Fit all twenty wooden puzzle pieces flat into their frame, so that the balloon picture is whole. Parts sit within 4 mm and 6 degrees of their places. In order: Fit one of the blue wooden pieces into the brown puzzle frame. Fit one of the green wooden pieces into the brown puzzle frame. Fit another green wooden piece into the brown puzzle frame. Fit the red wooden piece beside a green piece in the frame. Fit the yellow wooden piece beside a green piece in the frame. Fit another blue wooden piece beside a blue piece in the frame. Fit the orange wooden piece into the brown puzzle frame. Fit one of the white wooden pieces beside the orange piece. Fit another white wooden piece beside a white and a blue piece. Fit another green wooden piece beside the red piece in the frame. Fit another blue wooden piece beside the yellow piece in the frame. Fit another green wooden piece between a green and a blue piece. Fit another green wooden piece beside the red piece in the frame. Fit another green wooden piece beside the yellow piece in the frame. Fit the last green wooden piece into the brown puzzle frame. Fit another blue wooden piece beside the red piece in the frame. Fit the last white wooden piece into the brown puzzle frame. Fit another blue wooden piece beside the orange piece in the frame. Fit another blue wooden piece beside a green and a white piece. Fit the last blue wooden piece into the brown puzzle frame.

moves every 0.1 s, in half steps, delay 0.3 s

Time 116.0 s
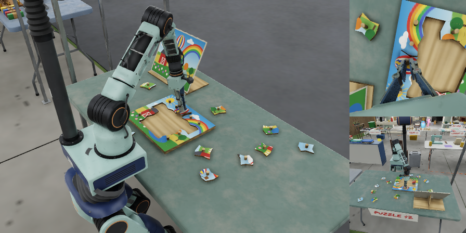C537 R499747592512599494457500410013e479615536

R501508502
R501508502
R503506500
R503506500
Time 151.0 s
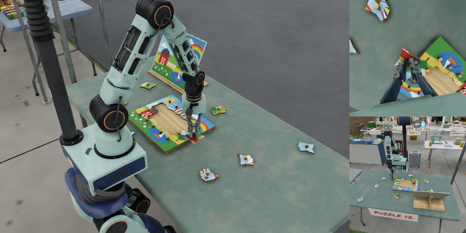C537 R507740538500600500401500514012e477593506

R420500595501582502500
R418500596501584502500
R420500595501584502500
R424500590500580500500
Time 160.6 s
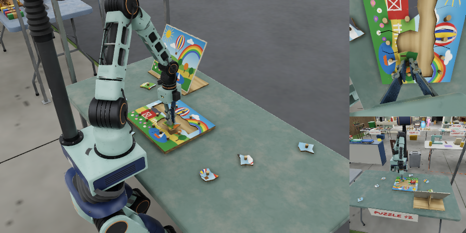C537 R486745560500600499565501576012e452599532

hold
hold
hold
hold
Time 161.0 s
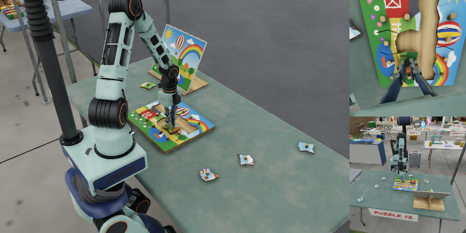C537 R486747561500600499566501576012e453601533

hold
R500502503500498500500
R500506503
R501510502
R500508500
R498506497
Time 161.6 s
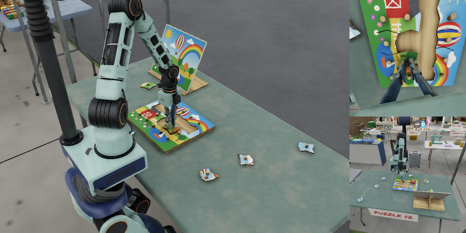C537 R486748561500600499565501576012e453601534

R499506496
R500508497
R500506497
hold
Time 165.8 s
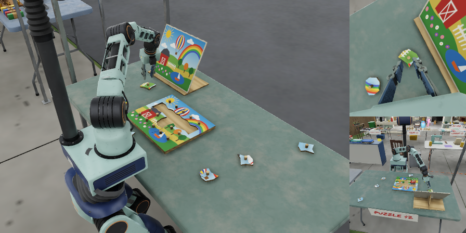C537 R453738660485594530590500545035e440638561

R493554517
R494546516
R496534512
R497518507
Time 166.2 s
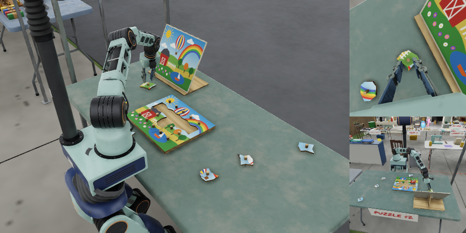C537 R452748663485594530589500545035e441647564

R498506501
hold
R500498500502500499466
hold
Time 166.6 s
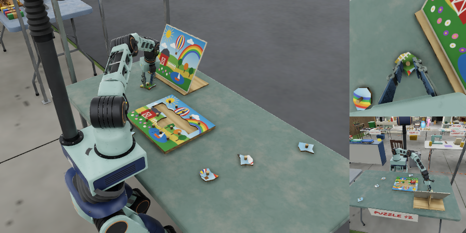C537 R451752664485594530589500545035e442652565

R500500500500500500500
hold
hold
hold
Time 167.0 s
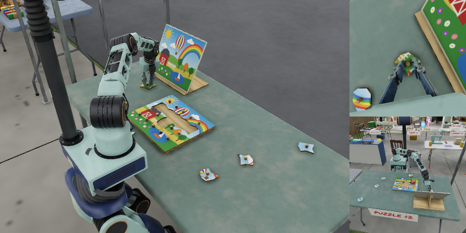C537 R451752665485594531589500545016e441651565

hold
hold
R499486498
R501470494500496500500
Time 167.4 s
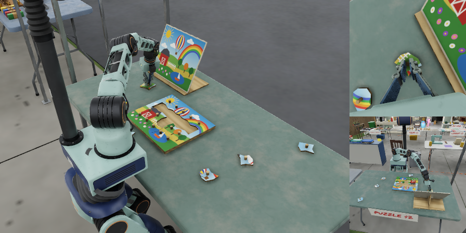C537 R451752664485594531590500545013e441652565

R506450481499486498500
R514444461496476498500
R522454431495468496500e509424474
R530470403495462496500e512416468
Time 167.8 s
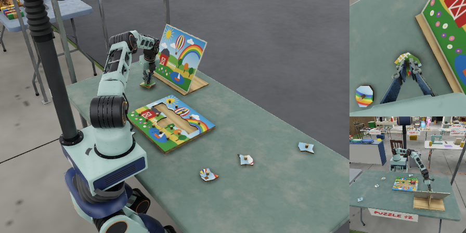C537 R452746663484594530587499549013e442646563

R533484389495458496500e523418462
R535494386493456497500e533434463
R536502384494456499500
R538502383496456501500
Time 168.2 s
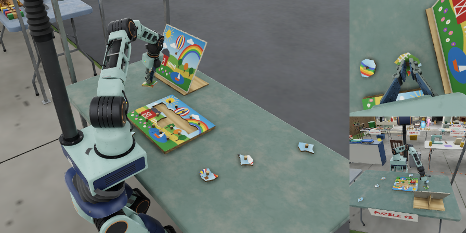C537 R457739644480595523571498570013e445628556

R536500384496456501500
R538500383496456501500
R536502384497456502500
R536502384498456504500
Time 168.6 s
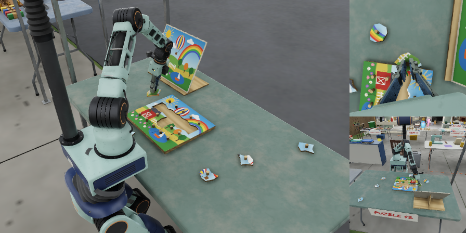C537 R465739619475596514545499589013e453616547

R538502386498458504500
R537500392499460506500
R533500404499464506500
R526502418501470504500
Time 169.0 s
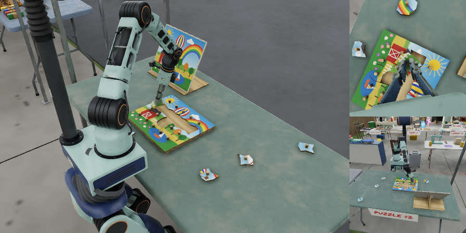C537 R472739593470595504515500599013e462608538

R517510444500478503500
R510516466500484503500
R506528484
R502534496
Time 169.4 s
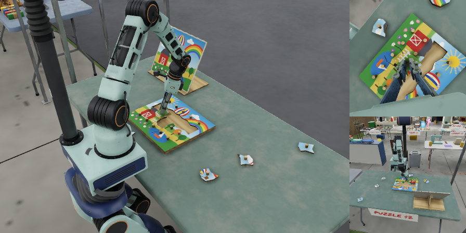C537 R477740576467594498492499600013e468605532

R501528502
R501516502
hold
hold
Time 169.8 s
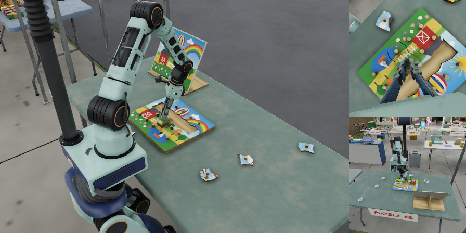C537 R478746574466594497489500599013e471609535

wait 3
R503502500
R503504500
R503508500
R502508499
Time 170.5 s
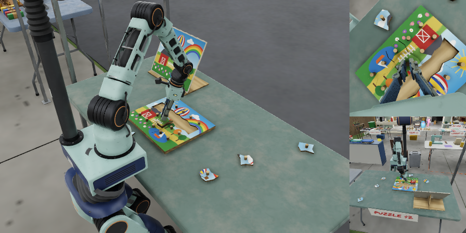C537 R478746574466594497489499599013e471609535

R500508500
R499508498500498500500
R499508498
R497508500
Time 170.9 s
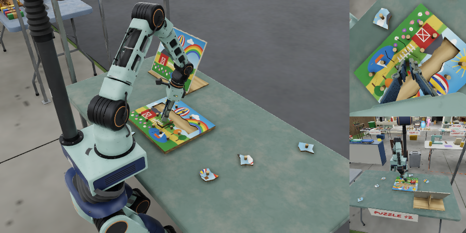C537 R478748574466594497489499599013e472610535

hold
R499502498
hold
hold
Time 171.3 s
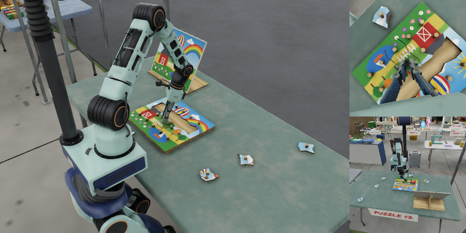C537 R478750574466594496488499599013e472611536

hold
R500500500500500500522
hold
hold
hold
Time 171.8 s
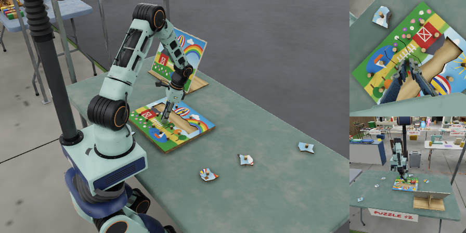C537 R478750573466594496488499599013e472611536

hold
hold
R500490500
R500474500
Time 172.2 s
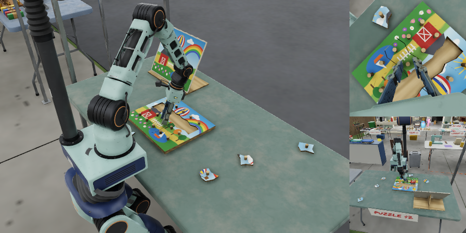C537 R478750573466594496488499599035e472611536

R487456495499500496500
R463444485502500489500
R429452472503500483500
R400474458502500479500
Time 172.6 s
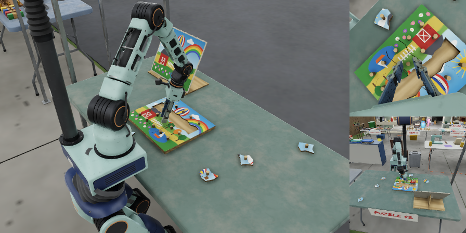C537 R477744573467594496488500599035e469607534

R382492450500500476500
R377498447502500474500
R385500451501500477500
R401500457502502482500
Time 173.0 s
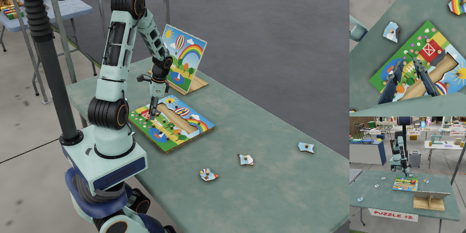C537 R457738565482598498488500599035e451594524

R421500467501502484500
R444500476500500490500
R465500485499500496500
R485500493499500498500
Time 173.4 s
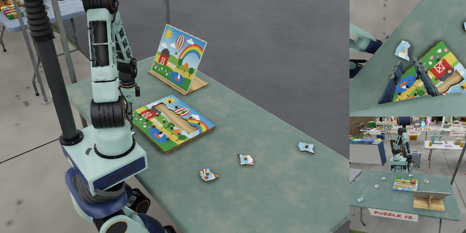C537 R436738556498600500489499599035e432589517

hold
hold
hold
hold
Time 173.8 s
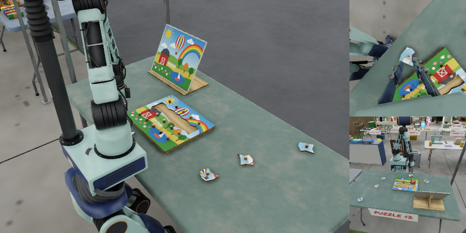C537 R431738554500600500489500599035e427589516

R500518503
R500538503
R500554503
R500556500
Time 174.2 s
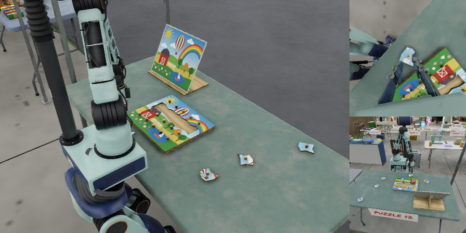C537 R431739554500600500489500599035e427589517

R500548500
R501536502
R500518500
hold
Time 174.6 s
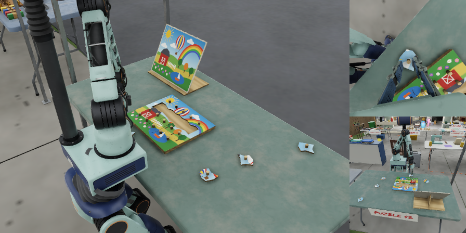C537 R431750555500600499489501599035e427596529

hold
R500500500500500500466
hold
hold
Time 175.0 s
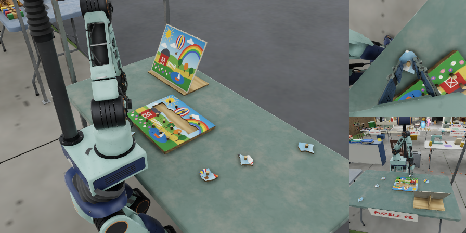C537 R431753555500600500489500599035e428598531

hold
hold
hold
hold
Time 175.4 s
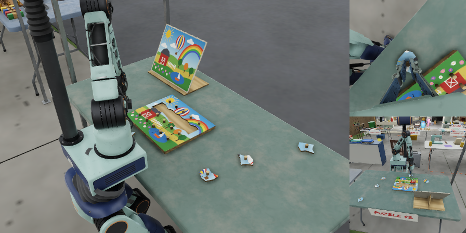C537 R431753555500600500489500599013e428598531

hold
R500486500500498500500
R501470502500494500500
R507460510500474500500
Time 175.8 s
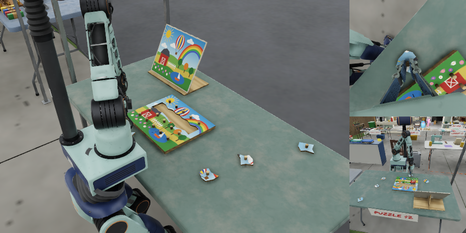C537 R431753555500600500489500599012e428598531

R515460519500450500500
R527460535500430500500
R539464549500416500500
R544476560500410500500
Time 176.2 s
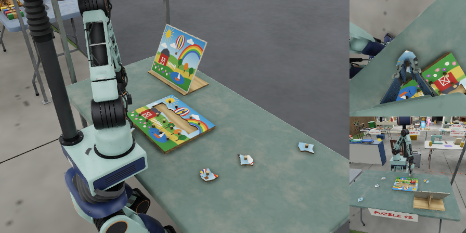C537 R432745557500600500470500595012e430593524

R546490563500410500500
R549498563502410499500
R549500563502410499500
R549500563502410499500
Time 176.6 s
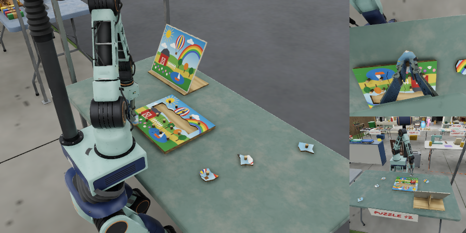C537 R442740568500600499418500557012e440593525

R547500564500410500500
R547500564500410500500e553528524
R550500565503408500500e552530522
R548500562503410500500e554532518
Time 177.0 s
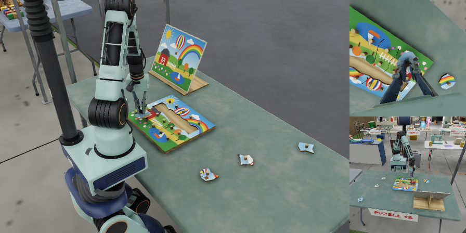C537 R452740582500600500400500493012e452599531

R548500562502410499500
R548500562502410499500
R544500560502416499500
R535506546502432499500
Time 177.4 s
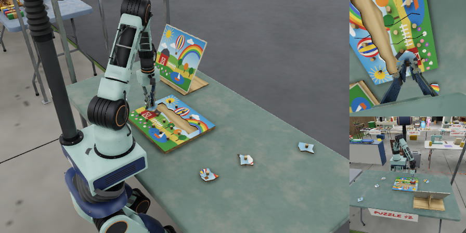C537 R463740596500600500428500431012e465606535

R523516530502450499500
R510528515502474499500
R502534503
R500526500
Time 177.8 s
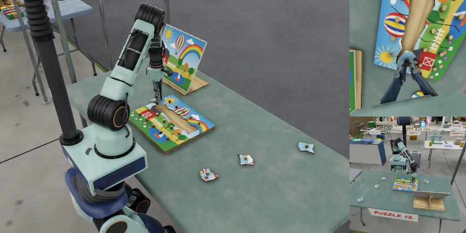C537 R471742606500600500472500404012e474615539

R500516500500500500500
hold
hold
hold
